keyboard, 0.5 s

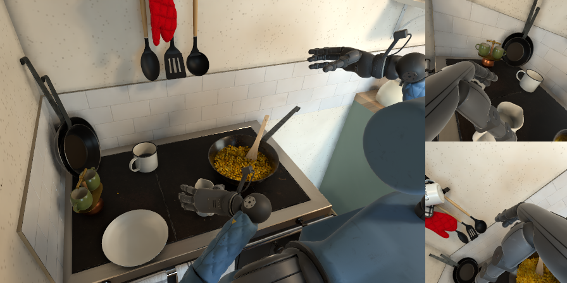R 312 311 769, -98 20 -5, -3 9 100, 96, tips 17 -13 122, 29 106 124, 6 107 125, -18 107 121. L -9 650 587, -15 58 80, 98 1 18, 96, tips 17 13 122, 29 -105 124, 6 -107 125, -18 -107 121. Camera 803, 2 62 78, 100 -3 0

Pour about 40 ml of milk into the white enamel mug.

L> d7 f10 s7 q10
